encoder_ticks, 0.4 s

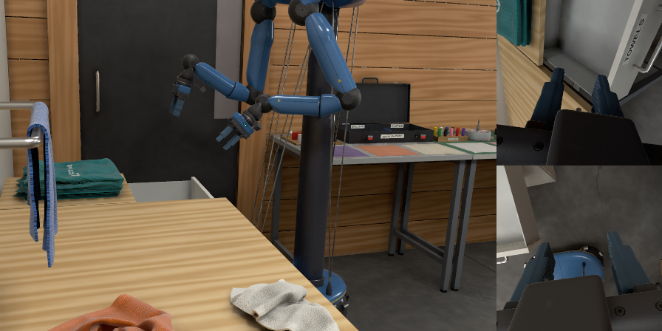R joints 1 -1 122 0 -104 -1, 468 -220 1024, 30 0 -95, 0 -100 0, 60. L joints -30 -37 126 -28 -50 -50, 355 152 959, 73 0 -68, -68 0 -73, 34. Torso joints 802. Base. Camera 972 2209 1384, -32 -92 -23, -95 32 4
2056,2037,3440,2049,863,2039,60,1711,1628,3480,1724,1484,1484,34,802,0,0,2048

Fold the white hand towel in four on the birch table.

2056,2033,3431,2049,876,2039,60,1713,1630,3467,1721,1495,1489,34,816,0,0,2048
